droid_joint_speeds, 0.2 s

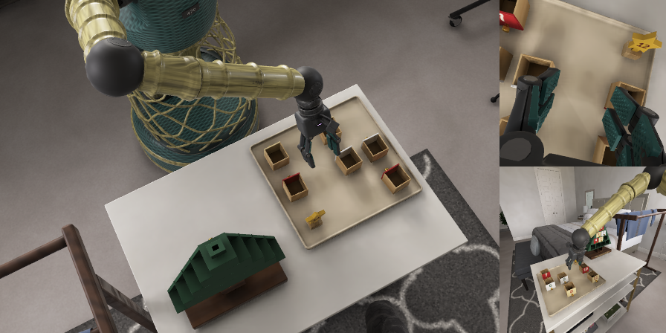R joints 123 16 50 108 -95 -57 101, 762 21 123, 43 -9 -90, -20 -98 0, 66. Torso joints 536. Base. Camera 1206 -472 1491, -36 21 -91, 62 78 -6

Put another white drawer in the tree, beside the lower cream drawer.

[-0.14, -0.38, 0.15, -0.28, 0.10, -0.08, 0.11, 0.41, 0.000, 0.000, 0.000, 0.00]
